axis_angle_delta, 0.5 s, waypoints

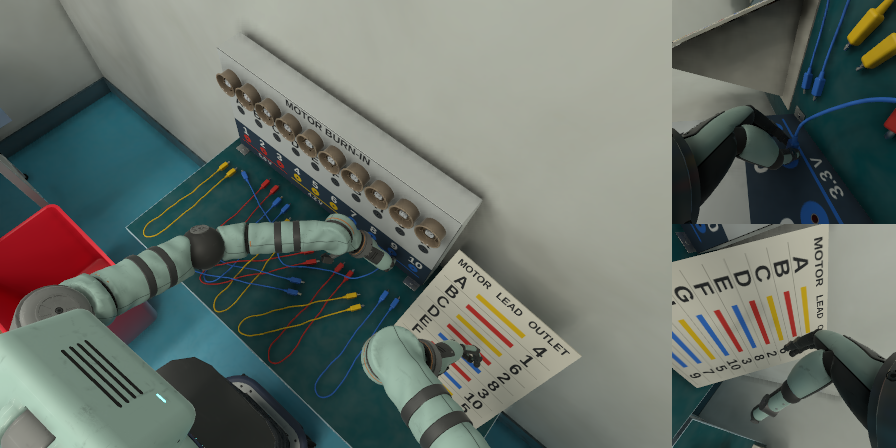R 459 -298 285, -10 -56 -82, 98 -18 0, 81, tips 13 -10 103, 18 89 104, 3 90 105. L 654 -37 65, 58 1 -81, -2 100 0, 0, tips 15 -31 104, 14 -50 105, 5 -38 53. Base. Camera 227 -186 1075, 36 27 -89, 66 -75 4

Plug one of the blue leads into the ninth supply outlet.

right position: 0.0 0.0 0.0; rotation: -0.92 0.39 0.03 0.1; thumb: 0.0 0.0 0.0; index: 0.0 0.0 0.0
left position: 0.6 0.3 -0.1; rotation: 0.48 -0.46 0.74 0.1; gripper: 0.0; thumb: 0.2 -2.7 -1.3; index: 0.5 2.7 -1.4; middle: 0.0 0.0 0.0
base: 0.0 0.0 0.0
